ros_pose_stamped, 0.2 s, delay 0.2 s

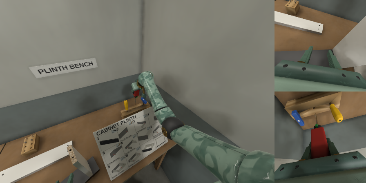R 680 -144 273, 59 18 -79, -27 96 2, 42. L 290 301 81, 79 19 -58, 25 -97 3, 50. Base. Head -14 37. Camera 116 -21 694, 78 -19 -60, -23 -97 0
right_pose: {position: {x: 0.6803, y: -0.1436, z: 0.2728}, orientation: {x: -0.125, y: 0.938, z: 0.053, w: 0.320}}
right_gripper: {position: 0.0417}
left_pose: {position: {x: 0.2902, y: 0.3010, z: 0.0812}, orientation: {x: -0.880, y: -0.119, z: -0.458, w: 0.047}}
left_gripper: {position: 0.0497}
base: {forward: 0.0000, left: 0.0000, turn_left: 0.000}
head: {pan: -0.237, tilt: 0.646}

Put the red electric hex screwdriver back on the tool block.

right_pose: {position: {x: 0.6850, y: -0.1440, z: 0.2537}, orientation: {x: -0.114, y: 0.947, z: 0.044, w: 0.297}}
right_gripper: {position: 0.0316}
left_pose: {position: {x: 0.2897, y: 0.3012, z: 0.0813}, orientation: {x: -0.880, y: -0.119, z: -0.458, w: 0.047}}
